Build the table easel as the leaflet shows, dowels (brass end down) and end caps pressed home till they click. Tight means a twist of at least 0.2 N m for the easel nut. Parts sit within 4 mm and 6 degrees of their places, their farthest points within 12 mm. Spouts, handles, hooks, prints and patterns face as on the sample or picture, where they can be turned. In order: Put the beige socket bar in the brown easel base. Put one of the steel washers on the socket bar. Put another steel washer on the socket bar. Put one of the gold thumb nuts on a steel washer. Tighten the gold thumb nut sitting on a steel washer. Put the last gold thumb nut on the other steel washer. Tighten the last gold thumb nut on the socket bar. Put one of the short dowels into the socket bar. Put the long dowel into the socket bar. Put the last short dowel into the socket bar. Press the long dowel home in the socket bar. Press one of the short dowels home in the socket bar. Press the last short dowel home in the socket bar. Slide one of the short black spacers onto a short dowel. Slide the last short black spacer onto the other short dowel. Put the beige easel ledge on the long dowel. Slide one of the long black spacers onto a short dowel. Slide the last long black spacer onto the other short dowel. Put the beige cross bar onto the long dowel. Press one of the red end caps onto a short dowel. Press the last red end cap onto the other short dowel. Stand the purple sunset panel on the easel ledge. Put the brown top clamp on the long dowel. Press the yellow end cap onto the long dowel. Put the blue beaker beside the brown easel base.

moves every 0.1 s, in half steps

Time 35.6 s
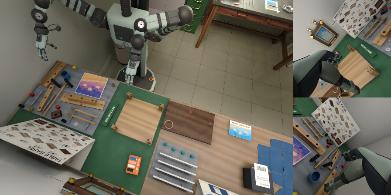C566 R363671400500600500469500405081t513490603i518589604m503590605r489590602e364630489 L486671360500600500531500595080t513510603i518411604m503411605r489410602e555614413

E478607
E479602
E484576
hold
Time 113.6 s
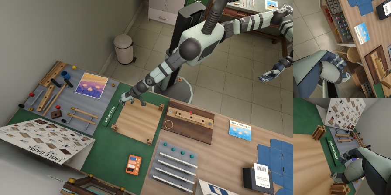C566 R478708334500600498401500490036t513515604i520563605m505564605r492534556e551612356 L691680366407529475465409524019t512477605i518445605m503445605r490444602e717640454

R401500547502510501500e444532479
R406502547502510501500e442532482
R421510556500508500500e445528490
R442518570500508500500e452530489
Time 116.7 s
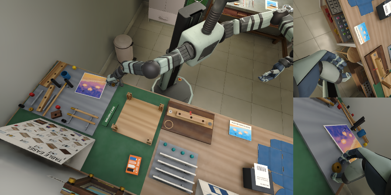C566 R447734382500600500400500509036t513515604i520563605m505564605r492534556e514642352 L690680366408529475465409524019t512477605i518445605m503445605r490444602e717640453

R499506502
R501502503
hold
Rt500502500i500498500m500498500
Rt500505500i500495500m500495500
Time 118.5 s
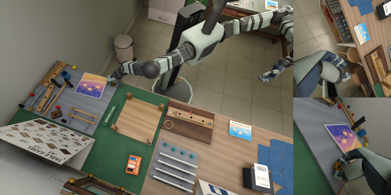C566 R447735382500600500400500509019t512522604i520554605m506553605r492534553e514642352 L691680366408529475465409524019t512477605i518445605m504445605r490444602e717640453

R499480502t502513497r500500498
R499472502r500500498
R502464501
R501462503r500500498
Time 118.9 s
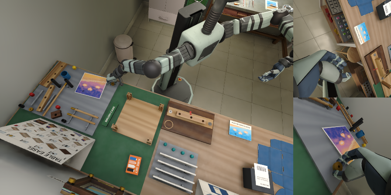C566 R447730382500600500400500509019t513522605i521554606m506553605r492534550e516640351 L690680366408529475465409524019t512477605i518445605m503445605r490444602e717640453

R499466502
R499478502t502514496i498491497r500501498
R499488502r500501498
hold
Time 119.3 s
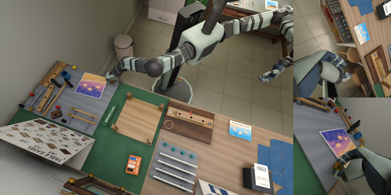C566 R447725382500600500400500509019t513522605i520554605m506553605r492535548e518638351 L691680366408529475465409524019t512477605i518445605m503445605r490444602e717640453

Rt502515496m499494498r500501499
Rr500501499
R501498503t502516495m499494497
R507488499501494498500i499490497
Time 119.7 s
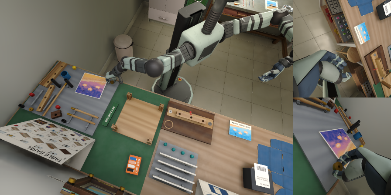C566 R447725382500600500400500509018t513522604i520554605m505553605r492536547e518637351 L691680366408529475465409524019t512477605i518445605m503445605r490444602e717640453

R512474492503488497500
R523452484506480496500t502517495
R532434477507474494500
R537424473507468494500
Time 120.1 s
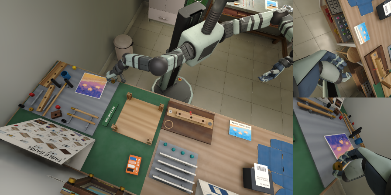C566 R452716379502600504400502495018t513523604i521554605m505552605r492536547e524632350 L690680366408529475465409524019t512477605i518445605m504445605r490444602e717640453

R539424472510466493500
R539424472510466493500
R537428471510466493500
R539442472510466493500
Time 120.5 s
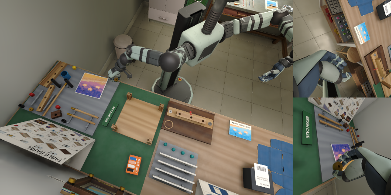C566 R460700373504599512405508471018t513523604i521554606m505552605r492536547e535624350 L691680366407529475465409524019t512477605i518445605m503445605r490444602e717640453

R540460474510466492500
R543478473509464491500
R543492473509464491500
R543500473510464493500
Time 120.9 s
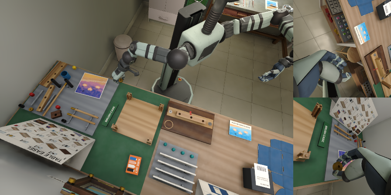C566 R469695367505598521416516448018t513523604i521554606m505552605r492536547e542620350 L691680366408529475465409524019t512477605i518445605m503445605r490444602e717640453

R542500475510464493500
R544500476510464493500
R544500476510466492500i498489497
R545500474510466492500
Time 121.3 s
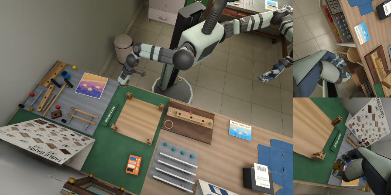C566 R479695362503596529433524430018t513523604i521554606m505552605r492536547e548619349 L691680366408529475465409524019t512477605i518445605m504445605r490444602e717640453

R545498474510464493500
R545498474510464493500
R544498476510464493500
R546500477510464492500e531508490
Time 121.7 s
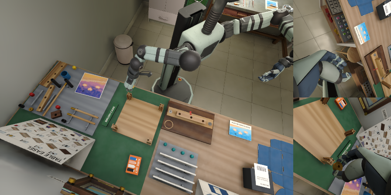C566 R487695357500593536452532418018t513523604i521554606m505552605r492536547e555619347 L691680366408529475465409524019t512477605i518445605m503445605r490444602e717640453

R544500476510464492500
R545500474510464493500
R545498474510464493500
R546498477510464492500
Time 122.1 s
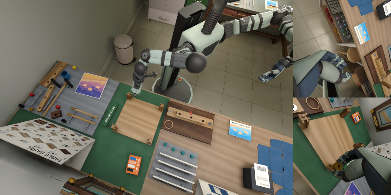C566 R498695351493590543480541411018t513523604i521554606m505552605r492536547e562621346 L691680366408529475465409524019t512477605i518445605m503445605r490444602e717640454

R544498476510464492500e533488510
R544500476510466493500e534488511
R545500474510466493500
R547500475510464492500t503517495i497488496m501495499
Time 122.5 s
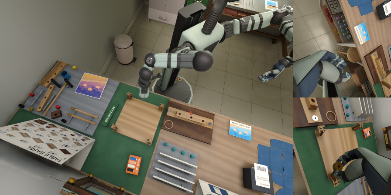C566 R507695345485587547505549413018t513523604i521554606m505552605r492536547e568619347 L691680366408529475465409524019t512477605i518445605m503445605r490444602e717640454

R546500477510464492500e529496509
R546500477510464493500e527490517
R544498476510464493500e527494512
R544498476510464493500
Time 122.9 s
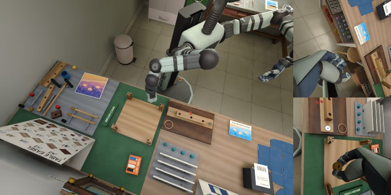C566 R517695340477584549530554421018t514522604i519554606m506553605r492536547e574618349 L691680366407529475465409524019t512477605i518445605m503445605r490444602e717640454

R546500477510464492500e521498507
R546500477510466492500e518490515
R545498479510466493500e517492512
R544498481508464493500e516498507
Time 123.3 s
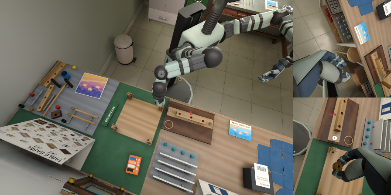C566 R526695335468582548551558437018t514522604i519554606m506553605r492536547e578617351 L691680366407529475465409524019t512477605i518445605m503445605r490444602e717640454

R545500483507464490500e510494511
R546500486505464489500e505488518
R547498489503464488500e506488516
R547498489503464488500t501517495i499488496m499495498e504490515
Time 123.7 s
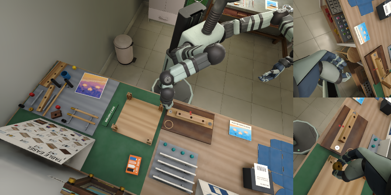C566 R536695331462582542570556456018t514522604i519554606m506553605r492536547e580615354 L691680366407529475465409524019t512477605i518445605m504445605r490444602e717640454

R545498488503466488500e498488514
R545498488503466488500e500492509
R545498488503464488500e503496503
R544500489503464488500e498496504
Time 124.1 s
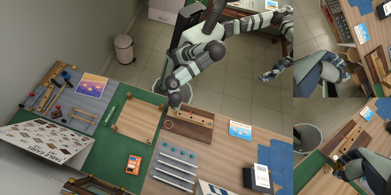C566 R546695328458584534583550477018t513523604i520554606m505553605r492536547e580614357 L691680366407529475465409524019t512477605i518445605m504445605r490444602e717640454

R547500489503464488500e492492507
R546498490505466489500e491496505
R544498489503464488500e488496501
R544498489503464488500e487496500
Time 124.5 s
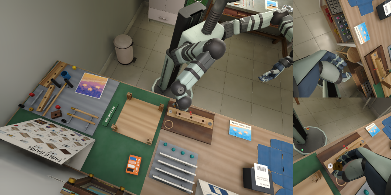C566 R556695325457587526590544502018t512523604i520554606m505553605r492536547e579612358 L691680366407529475465409524019t512477605i518445605m503445605r490444602e717640454

R545498488503464488500e489500495
R545500488505466489500e492506490
R543500489505466489500e488504488
R544498489503464488500e483502490
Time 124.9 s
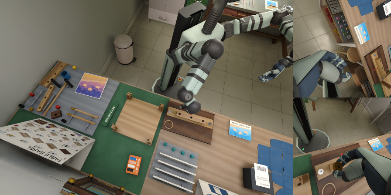C566 R566695322459589518589536527018t512523604i520554606m505553605r492536547e577612357 L691680366407529475465409524019t512477605i518445605m503445605r490444602e717640454

R544498489504464486500e483506488
R544498489503464488500e481510483
R543500487503464488500e480510482
R543498487503464488500
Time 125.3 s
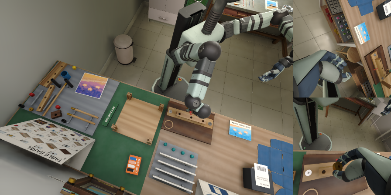C566 R576695318463592510582527551018t512523604i520554606m505553605r492536547e573614355 L691680366407529475465409524019t512477605i518445605m504445605r490444602e717640454

R544498489503466488500
R544500489503466488500
R544500489505464489500e480522471
R543498489505464489500e477526470
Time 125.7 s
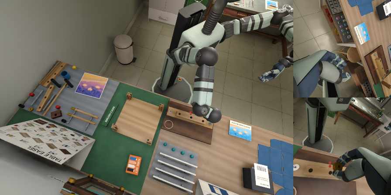C566 R586695315469595504567520571018t512523604i520554606m505553605r492536547e571617350 L691680366407529475465409524019t512477605i518445605m503445605r490444602e717640454

R543498489503464488500
R543500487503464488500
R543500489505466489500
R527500493503476493500
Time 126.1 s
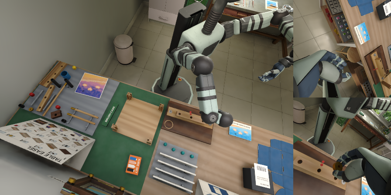C566 R595695312476597500548512587018t512523604i520554606m505553605r492536547e568624343 L691680366407529475465409524019t512477605i518445605m503445605r490444602e717640454

R512500499500490496500
hold
hold
hold
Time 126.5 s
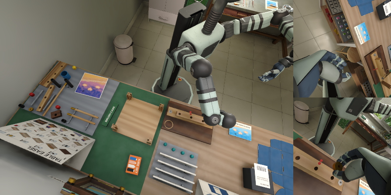C566 R597695312478598498544511589018t512523604i520554606m505553605r492536547e567626342 L691680366407529475465409524019t512477605i518445605m504445605r490444602e717640454

hold
hold
hold
R504506502501496498500
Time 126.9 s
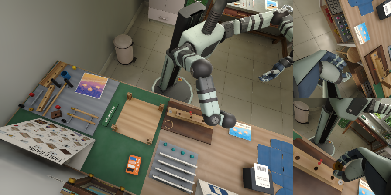C566 R597695312478598499544511589018t512523604i520554606m505553605r492536547e568626342 L691680366407529475465409524019t512477605i518445605m503445605r490444602e717640454

R511516501502490496500
R521530497502482495500
R531540494503474493500
R538548493504470491500
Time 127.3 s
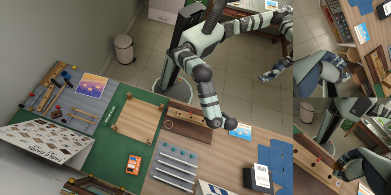C566 R602701311482598498533508594018t512523604i520554606m505553605r492536547e571632338 L691680366408529475465409524019t512477605i518445605m503445605r490444602e717640454

R540550494502470490500
R540550494502468490500
R540550494502468490500
R536550494504470491500
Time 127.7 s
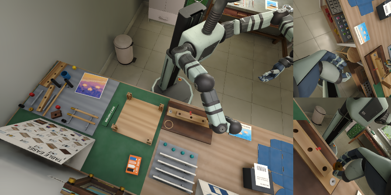C566 R611712309489599497511504599018t512523604i520554606m505553605r492536547e577643333 L691680366407529475465409524019t512477605i518445605m503445605r490444602e717640454

R534548493504472491500
R531542494502474490500
R528536495502476492500
R522526499501482494500
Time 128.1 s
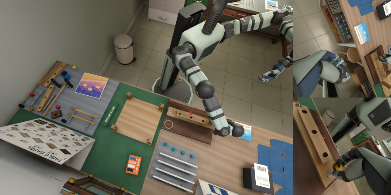C566 R618721307496600499492501600018t512523604i520554606m505553605r492536547e582655330 L691680366407529475465409524019t512477605i518445605m503445605r490444602e717640454

R513518500502490496500
R504506500501494498500
R499502502
R498498504498500499500
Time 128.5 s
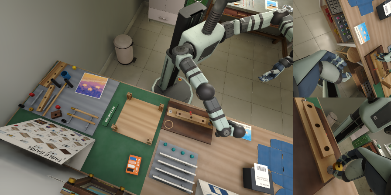C566 R621724307497600499486500599018t512523604i520554606m505553605r492536547e584659330 L691680366407529475465409524019t512477605i518445605m503445605r490444602e717640454

hold
hold
hold
R498500499t503517495i498487495
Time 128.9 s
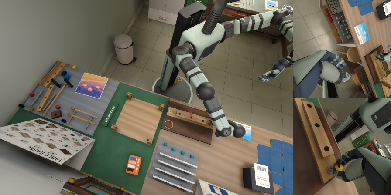C566 R621724307498600499486501599018t512523604i520554606m505553605r492536547e584658330 L691680366407529475465409524019t512477605i518445605m503445605r490444602e717640454

R497502497500502500500
R496504498
R497506501
hold
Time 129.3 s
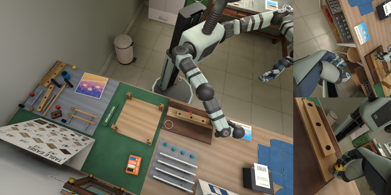C566 R621725306497600499487501599018t513522604i520554605m505552605r492536547e584660330 L691680366407529475465409524019t512477605i518445605m503445605r490444602e717640454

R499504502
hold
R498504504
R498506504
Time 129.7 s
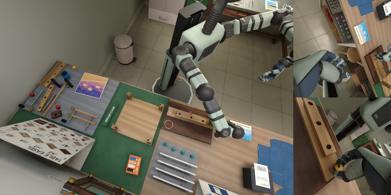C566 R621726306497600499487501599018t513522604i520554605m505552605r492536547e584660330 L691680366407529475465409524019t512477605i518445605m503445605r490444602e717640454

R497508503
R497508503
R497508503
R498508504
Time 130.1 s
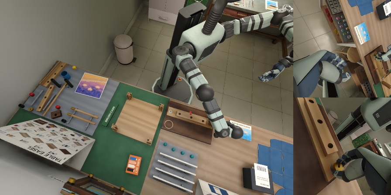C566 R621728306498600499487501599018t513522604i520554605m505552605r492536547e585662330 L691680366407529475465409524019t512477605i518445605m503445605r490444602e717640454

R498506504
hold
R497502501
hold
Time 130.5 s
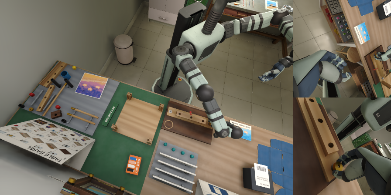C566 R621729306498600499487501599018t513522604i520554605m505552605r492536547e585662330 L691680366407529475465409524019t512477605i518445605m503445605r490444602e717640454

R498498504
hold
R497500501
hold
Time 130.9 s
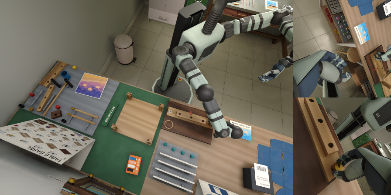C566 R621728306498600499487501599018t513522604i520554605m505552605r492536547e585662330 L691680366407529475465409524019t512477605i518445605m503445605r490444602e717640454

hold
hold
R497500501498522499500
R497500501498548499500t502515496i497488496m501496498
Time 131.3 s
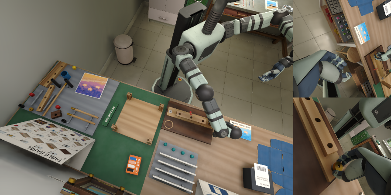C566 R621728306498600499498501600018t512522604i520553605m505552605r492536547e584662330 L691680366407529475465409524019t512477605i518445605m503445605r490444602e717640454

R498500504498574499500
R498500504499594497500t503514497i498489497m500497499
R500498504499606497500t503514497i499490497
R498498504496608498500t503514496i499491497
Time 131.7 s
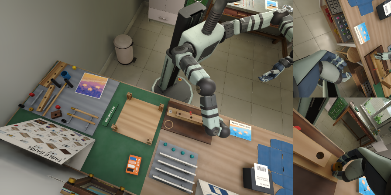C566 R621728306498600500562502579019t512521605i520553605m505552605r492536547e581649332 L691680366407529475465409524019t512477605i518445605m503445605r490444602e717640454

R498500504496608498500m500498499
R498500504496604498500t503511497i499494498e496424538
R498500504498584499500t501504500i500498500m500499500
R498500504498562499500t501500500i500501500m500500501
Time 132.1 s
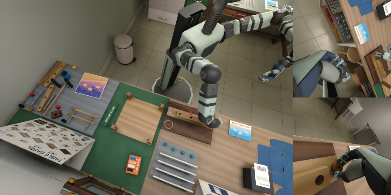C566 R621728306498600499597502522020t510521605i520553605m505553605r492536547e581632340 L691680366407529475465409524019t512477605i518445605m503445605r490444602e717640454

R498500504500534500500t501499500m500500499
Rt501499500i500501500m500500499
Rt501499500m500501499
Rt501497500i500503500m500503500
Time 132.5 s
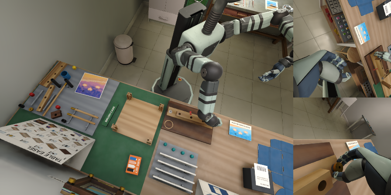C566 R620729306498600499599502512023t511519605i520555606m505555605r492536547e581630342 L691680366407529475465409524019t512477605i518445605m503445605r490444602e717640454

Rt502494500i500507500m500508500r500499502
Rt501495500i500507500m500509500r500498505
Rt501499500m500505500r500498506
R499498502r500499505
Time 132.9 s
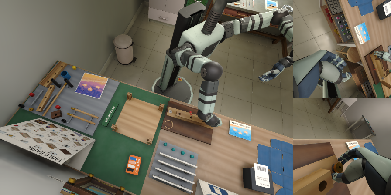C566 R620729306498600499599502513035t512515605i520562606m505563605r492534552e581630342 L691680366407529475465409524019t512477605i518445605m503445605r490444602e717640454

Rr500500504
hold
Rt500501500r500500502
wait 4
R498500499499490497500
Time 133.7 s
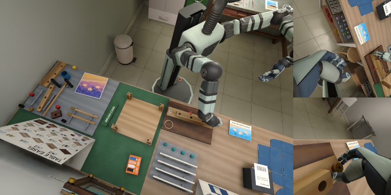C566 R620728306498600499599502513033t513516605i520562606m505562605r492534555e581630342 L691680366407529475465409524019t512477605i518445605m503445605r490444602e717640454

R499500497500472496500
R498500499501446498500
R498500499500424500500
R499500502500414500500
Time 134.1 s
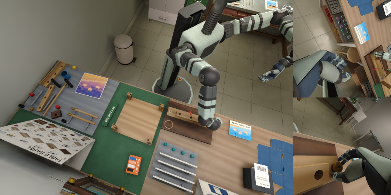C566 R621729306500600499588501547033t513517605i520562606m505562605r492534555e580637337 L691680366407529475465409524019t512477605i518445605m504445605r490444602e717640454

R499500502500412500500
R498500504502412501500
R498500504500412500500
R496498500500414500500
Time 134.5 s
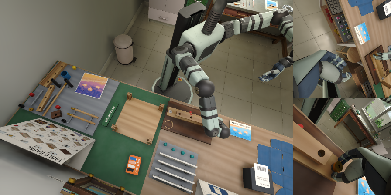C566 R621729306500600499542500591033t513517605i520562606m505562605r492534555e580654330 L691680366408529475465409524019t512477605i518445605m503445605r490444602e717640454

R496498500499414502500e511568490
R495498502499428502500
R499496506500446500500
R498498504500470500500
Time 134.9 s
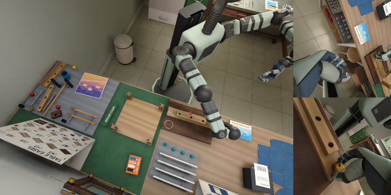C566 R621729306501600499492501600033t513517605i520562606m505562605r492534555e583663329 L691680366407529475465409524019t512477605i518445605m503445605r490444602e717640454

hold
hold
hold
R498498504
hold
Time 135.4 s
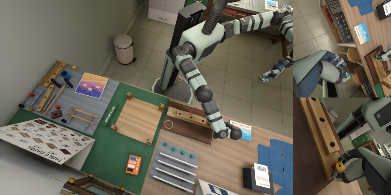C566 R621729305500600499487501599033t513517605i520562606m505562605r492534555e584664330 L691680366407529475465409524019t512477605i518445605m503445605r490444602e717640454

R498498505
hold
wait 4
R497498503
R496498505
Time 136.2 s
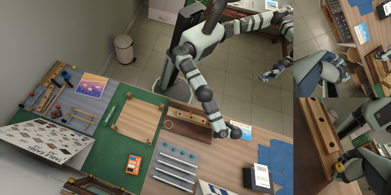C566 R621729306500600499487501599033t513517605i520562606m505562605r492534555e584663330 L691680366407529475465409524019t512477605i518445605m503445605r490444602e717640454

hold
R496500505
R497500503
Rt500504500i500496500m500497500
